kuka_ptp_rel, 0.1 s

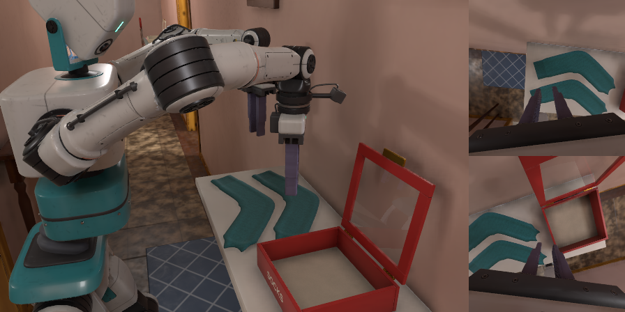R joints 128 37 -124 92 -60 82 -111, 486 -223 175, 0 0 -100, -42 -91 0, 29. L joints 112 27 -101 80 -71 92 -113, 516 137 177, 0 0 -100, 26 -97 0, 29. Torso joints 351. Base. Camera 206 -922 566, 20 90 -39, 97 -23 -4

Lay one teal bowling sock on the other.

R: PTP_REL {A1 -1.46, A2 -2.38, A3 0.21, A4 -1.05, A5 0.17, A6 -1.38, A7 4.00}
L: PTP_REL {A1 -1.05, A2 -0.17, A3 -0.57, A4 -1.93, A5 -0.78, A6 -0.48, A7 -0.35}
